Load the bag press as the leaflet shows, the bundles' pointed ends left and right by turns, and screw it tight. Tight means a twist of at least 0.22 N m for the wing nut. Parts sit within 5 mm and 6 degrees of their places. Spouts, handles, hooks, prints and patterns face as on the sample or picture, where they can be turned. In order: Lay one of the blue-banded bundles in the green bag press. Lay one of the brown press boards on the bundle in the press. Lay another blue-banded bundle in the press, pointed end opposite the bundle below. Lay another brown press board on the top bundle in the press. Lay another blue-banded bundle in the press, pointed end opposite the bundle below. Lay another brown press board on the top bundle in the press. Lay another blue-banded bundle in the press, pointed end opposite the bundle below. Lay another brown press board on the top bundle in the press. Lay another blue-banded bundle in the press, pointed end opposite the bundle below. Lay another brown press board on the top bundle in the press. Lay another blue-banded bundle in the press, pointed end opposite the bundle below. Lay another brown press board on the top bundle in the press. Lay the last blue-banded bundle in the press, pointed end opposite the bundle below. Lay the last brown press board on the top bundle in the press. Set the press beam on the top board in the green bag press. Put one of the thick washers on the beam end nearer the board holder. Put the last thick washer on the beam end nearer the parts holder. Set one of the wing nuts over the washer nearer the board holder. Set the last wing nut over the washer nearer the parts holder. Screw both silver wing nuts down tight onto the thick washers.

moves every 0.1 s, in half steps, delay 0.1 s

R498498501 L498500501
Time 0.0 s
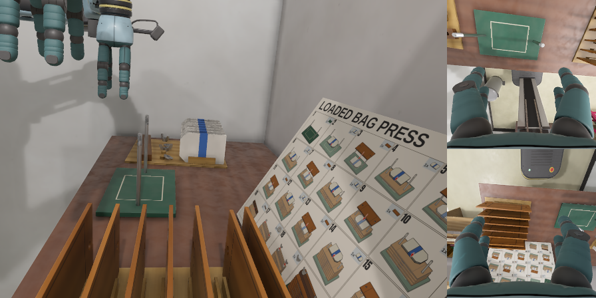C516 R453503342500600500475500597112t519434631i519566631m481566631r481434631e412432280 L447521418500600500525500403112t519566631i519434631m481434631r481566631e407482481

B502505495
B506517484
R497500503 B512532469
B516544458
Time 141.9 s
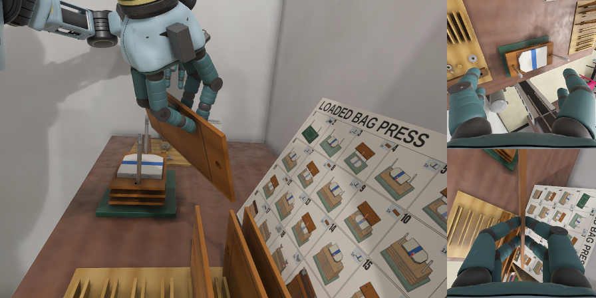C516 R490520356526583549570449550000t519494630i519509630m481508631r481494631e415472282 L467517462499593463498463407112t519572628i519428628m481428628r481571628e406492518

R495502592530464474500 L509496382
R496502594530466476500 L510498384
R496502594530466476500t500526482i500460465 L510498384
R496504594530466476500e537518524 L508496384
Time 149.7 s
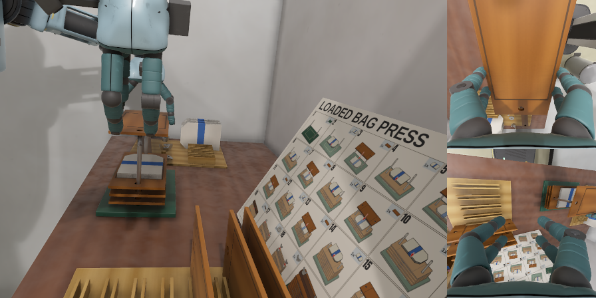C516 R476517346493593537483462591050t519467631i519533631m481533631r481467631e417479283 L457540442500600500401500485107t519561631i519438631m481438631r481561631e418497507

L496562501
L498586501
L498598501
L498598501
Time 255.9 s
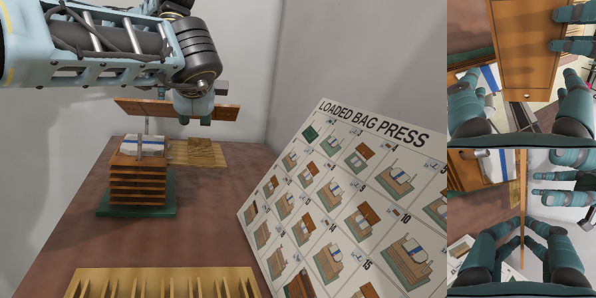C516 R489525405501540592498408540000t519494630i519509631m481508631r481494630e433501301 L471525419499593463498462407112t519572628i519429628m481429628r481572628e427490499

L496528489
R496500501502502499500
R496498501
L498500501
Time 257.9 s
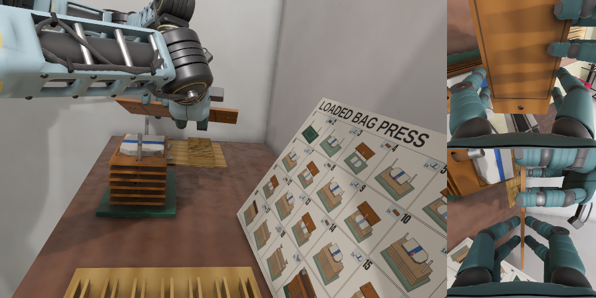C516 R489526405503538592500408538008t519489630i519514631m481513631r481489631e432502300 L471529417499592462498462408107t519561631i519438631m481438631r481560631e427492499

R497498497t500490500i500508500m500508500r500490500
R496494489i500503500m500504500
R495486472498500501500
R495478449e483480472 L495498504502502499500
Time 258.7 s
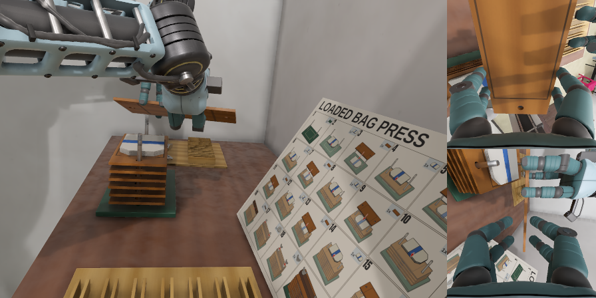C516 R487523391503547588501412547026t519479630i519521631m481521631r481479631e427496293 L470529419497593464488464407107t519561631i519438631m481438631r481560631e426491499

R475500401448498502500 L479498534512546490500
R474502395448500502500 L480498536512548490500
R471502394446500502500 L477498534512548490500
R471502394446498502500 L477498534512550490500
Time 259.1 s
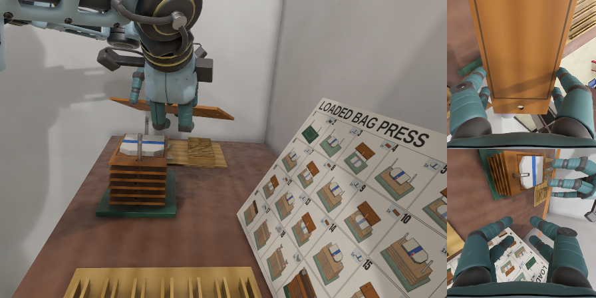C516 R483523374503570572501428570025t519479630i519521631m481521631r481479631e422488287 L467529424494596471462471412107t519561631i519438631m481438631r481560631e425490501

R471502394446498502500e477464480 L477500534512550490500
R471504394446498502500 L478500536512550490500
R473504393446500502500 L480498536512548490500
R472504396446498502500 L478498536513548490500
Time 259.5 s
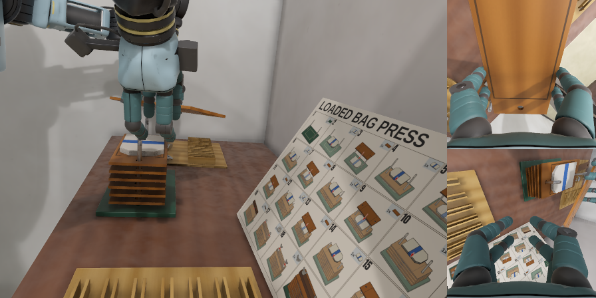C516 R479525357501587549501451587025t519479630i519521631m481521631r481479631e417483283 L463529430493598479437479425107t519561631i519438631m481438631r481560631e424489503

R474502395446498502500 L478500536513548490500
R474502395446498500500 L477502534513548490500
R473504400446500500500 L477508534512548490500
R475504405446500502500 L477516534512548490500
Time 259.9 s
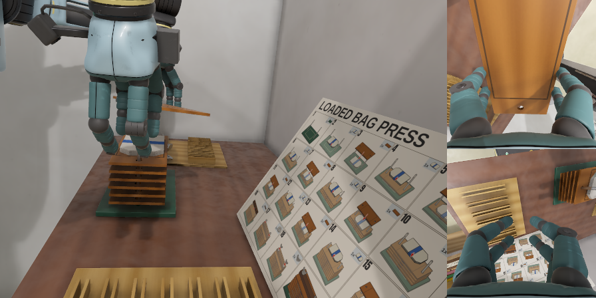C516 R475526339501598522501478598025t519479630i519521631m481521631r481479631e414481281 L460529436494599488418489443107t519561631i519438631m481438631r481560631e422488505

R479502425454500502500 L479524534512548490500
R485500450467500502500 L480530531512548490500
R492500473479500500500 L484532524512548492500m500526504r500478503
L488532516512544492500e497500503
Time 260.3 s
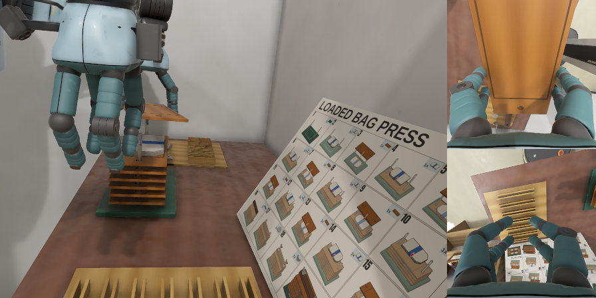C516 R472526329500600502501498600025t519479630i519521631m481521631r481479631e413481280 L457534441498600496406497467107t519561631i519438631m481438631r481560631e419489508

L492528509508536493500
L495520504
L496512501501510497500
hold
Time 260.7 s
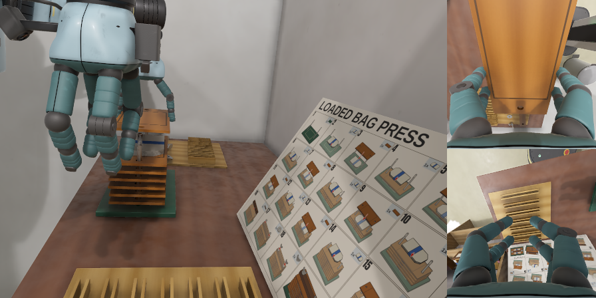C516 R472526328500600500501500600025t519479630i519521631m481521631r481479631e413481281 L457538442500600500402500482107t519561631i519438631m481438631r481560631e419489508

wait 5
R497498503
hold
hold
hold
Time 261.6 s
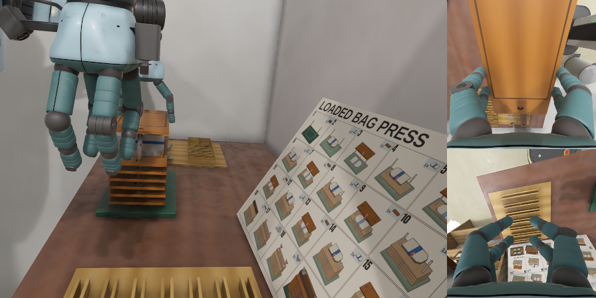C516 R472526328500600500501500600025t519479630i519521631m481521631r481479631e413481281 L457538442501600500402501483107t519561631i519438631m481438631r481560631e419489508

hold
L497500503
R498500501 L497506503
L497512503
L498522501
L498530501
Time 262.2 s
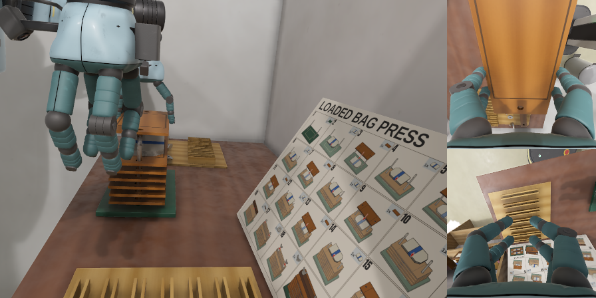C516 R472526328500600500501500600025t519479630i519521631m481521631r481479631e413481281 L457539442501600500402501483107t519561631i519438631m481438631r481560631e418490509

L498546501
L498556501t499484503i500523504m500527504r500479503
L498552501
L496538501
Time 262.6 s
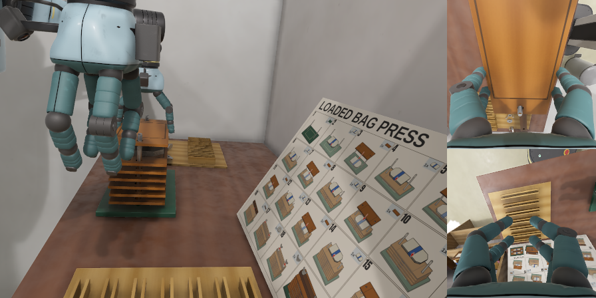C516 R472526328500600500501500600025t519479630i519521631m481521631r481479631e413481281 L457547442500600500402500483107t519561631i519438631m481438631r481560631e418493508

L498520501
hold
hold
hold
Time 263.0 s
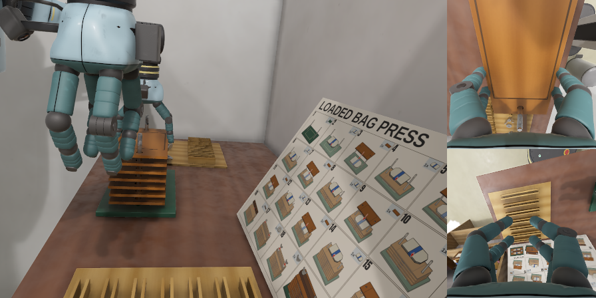C516 R472526328500600500501500600025t519479630i519521631m481521631r481479631e413481281 L457551442501600500402501483107t518561631i519438631m481438631r481560631e418494508

Lt500488502i500517503m500521504r500484503
L496498501t500496501i500506502m500507502r500495502
Lt500501500i500499500m500499500r500501500
L498496501t500503500i500497500m500497500r500503500
L499490503t500505500i500495499m500495499r500504500
L499482503t500507498i500493498m500493498r500507498
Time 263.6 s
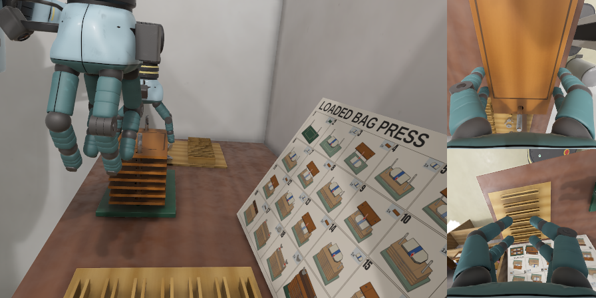C516 R472526328500600500501500600025t519479630i519521631m481521631r481479631e413481281 L457550442501600500402501483112t519564631i519435630m481434630r481564631e418494508

L498474501t500505499i500496499m500496499
L498470501r500503499
L498476501
Lm500501500
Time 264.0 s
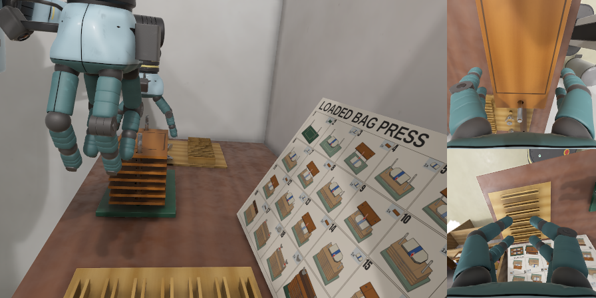C516 R472526328500600500501500600025t519479630i519521631m481521631r481479631e413481281 L457546442501600500402501483112t519570629i519431629m481430629r481569629e418492509

Lt500499500
hold
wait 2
L496476501t500489502i500513502m500510502r500489502
L497452505
